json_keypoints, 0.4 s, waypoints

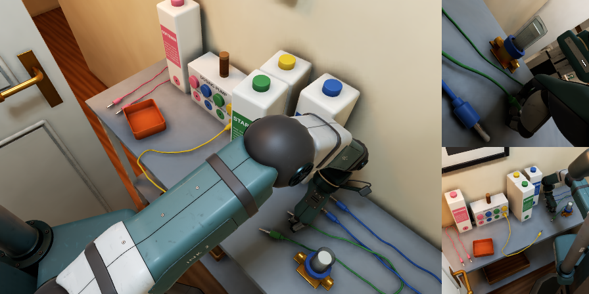R 514 157 -1, -9 14 -99, -84 -54 0, 3, tips 18 33 106, 18 59 108, 7 44 65. Base. Camera 234 -94 760, 16 58 -80, 96 -27 -1
{"arm": {"points": [525.4, 139.9, 117.1, 523.6, 163.1, -1.2, 504.5, 151.0, -1.1], "thumb": [17.7, 33.5, 105.6], "index": [18.2, 58.5, 108.1], "middle": [6.8, 43.6, 65.1]}, "base": [0.0, 0.0, 0.000]}

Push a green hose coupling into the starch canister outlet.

{"arm": {"points": [523.1, 139.0, 126.1, 520.9, 161.3, 7.8, 504.0, 150.7, 7.8], "thumb": [18.2, 39.0, 102.1], "index": [20.1, 49.0, 102.2], "middle": [6.8, 44.6, 62.9]}, "base": [0.2, 0.0, 0.000]}
